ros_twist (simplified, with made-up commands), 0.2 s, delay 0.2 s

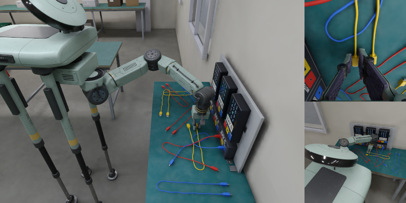R 774 47 26, -3 21 -98, -99 -12 1, 15. Base. Camera 673 -767 777, -15 79 -59, 99 17 -2

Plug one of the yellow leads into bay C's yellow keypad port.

twist: {linear: {x: 0.028, y: -0.118, z: 0.116}, angular: {x: 0.03, y: -0.03, z: -1.54}}
gripper: {position: 0.000}
cmd_vel: {linear: {x: 0.000, y: 0.000}, angular: {z: 0.00}}
